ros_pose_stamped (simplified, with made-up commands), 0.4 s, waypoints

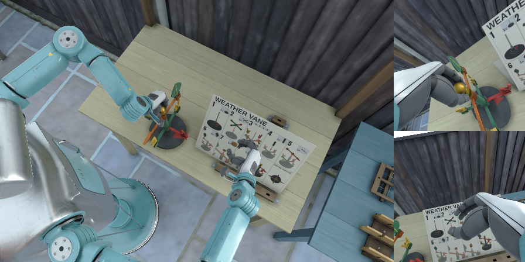R 572 -273 332, 7 76 -64, 100 -8 0, 30, tips 15 24 124, 24 69 125, 7 69 125. L 472 34 236, 0 -7 -100, -84 -53 4, 18, tips 15 -29 125, 24 -62 126, 7 -61 125. Base. Camera 300 -429 1266, 21 28 -94, 79 -61 -1
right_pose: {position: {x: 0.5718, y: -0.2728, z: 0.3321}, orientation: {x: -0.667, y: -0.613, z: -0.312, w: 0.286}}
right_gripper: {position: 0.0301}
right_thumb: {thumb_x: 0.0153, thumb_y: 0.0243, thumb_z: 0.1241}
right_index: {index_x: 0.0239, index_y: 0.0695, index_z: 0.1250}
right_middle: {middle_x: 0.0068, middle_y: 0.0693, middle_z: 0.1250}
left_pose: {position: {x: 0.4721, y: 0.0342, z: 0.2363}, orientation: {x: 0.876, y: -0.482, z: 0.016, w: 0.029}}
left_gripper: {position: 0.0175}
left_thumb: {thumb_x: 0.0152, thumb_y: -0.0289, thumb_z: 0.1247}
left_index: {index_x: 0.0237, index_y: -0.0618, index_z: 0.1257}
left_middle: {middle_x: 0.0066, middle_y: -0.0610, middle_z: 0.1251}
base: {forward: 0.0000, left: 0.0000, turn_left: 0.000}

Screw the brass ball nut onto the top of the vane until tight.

right_pose: {position: {x: 0.5718, y: -0.2727, z: 0.3322}, orientation: {x: -0.667, y: -0.613, z: -0.312, w: 0.286}}
right_gripper: {position: 0.0303}
right_thumb: {thumb_x: 0.0152, thumb_y: 0.0240, thumb_z: 0.1240}
right_index: {index_x: 0.0238, index_y: 0.0696, index_z: 0.1247}
right_middle: {middle_x: 0.0072, middle_y: 0.0693, middle_z: 0.1250}
left_pose: {position: {x: 0.4718, y: 0.0340, z: 0.2289}, orientation: {x: 0.876, y: -0.482, z: 0.013, w: 0.028}}
left_gripper: {position: 0.0029}
left_thumb: {thumb_x: 0.0160, thumb_y: -0.0426, thumb_z: 0.1203}
left_index: {index_x: 0.0225, index_y: -0.0535, index_z: 0.1232}
left_middle: {middle_x: 0.0063, middle_y: -0.0554, middle_z: 0.1229}
